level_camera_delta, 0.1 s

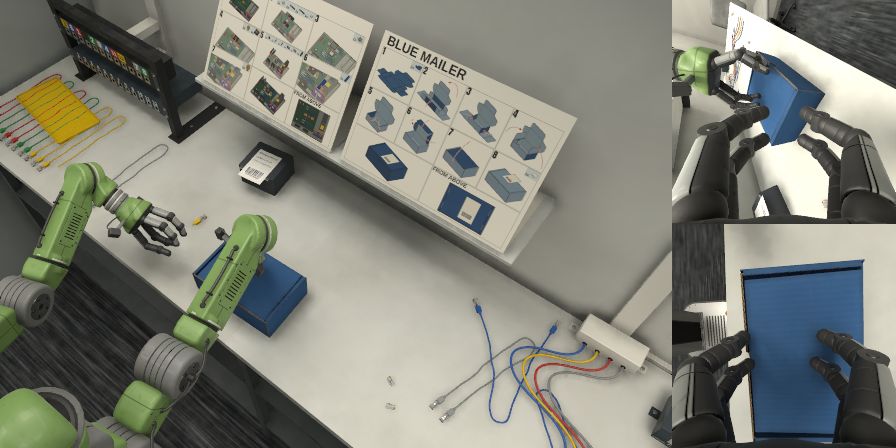R -244 1216 738, -29 94 17, 60 4 80, 74, tips 19 -45 147, 18 45 146, -18 39 147, -18 -44 147. L -403 1179 812, 77 54 -34, -58 82 0, 33, tips 19 25 146, 18 -24 146, -18 -25 146, -18 25 147. Base. Camera 2168, 0 81 59, 100 0 0

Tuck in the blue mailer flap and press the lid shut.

R500505499499500501499t500500500i500500500m500510501r500500500 L501500500500500500501t500500500i500500500m500501499r500500500 B500500500
